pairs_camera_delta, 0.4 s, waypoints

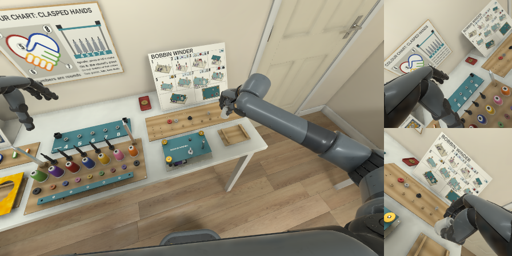R 153 -82 702, 0 61 79, -31 -75 58, 24, tips 16 28 123, 25 67 125, 6 69 124, -14 43 56. L -435 -52 449, -1 62 79, 9 78 -62, 96, tips 17 13 122, 29 -106 123, 6 -107 125, -18 -107 121. Base. Head -5 52. Camera 645, 0 -62 -79

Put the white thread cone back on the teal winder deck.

R: position x=-87 y=+68 z=-115 rotation rx=-0.5 ry=-0.1 rz=-0.1 grip=-15 thumb thumb_x=+2 thumb_y=+18 thumb_z=-5 index index_x=-1 index_y=-9 index_z=-3 middle middle_x=+0 middle_y=-9 middle_z=-3 ring ring_x=+0 ring_y=-1 ring_z=+0 | L: position x=+0 y=+0 z=+0 | base forward=+0 left=+0 turn_left=+0.0 | head pan=-0.1 tilt=-0.1
